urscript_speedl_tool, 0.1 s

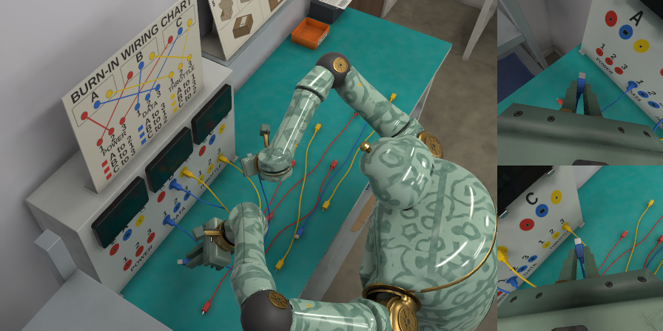R 16 1158 930, -24 74 63, 93 -1 36, 14. L -137 1170 629, -66 75 -4, -6 0 100, 14. Base. Camera 1369, 0 78 62, 100 0 0

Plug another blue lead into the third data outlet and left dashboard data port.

speedl(in_tool([-0.044, -0.203, -0.003, 0.45, 0.01, -0.54]), a=5) # right
rq_move(255) # right
speedl(in_tool([0.095, 0.024, 0.048, -0.48, -0.01, 0.53]), a=5) # left
rq_move(255) # left
set_base([0.000, 0.000, 0.00])
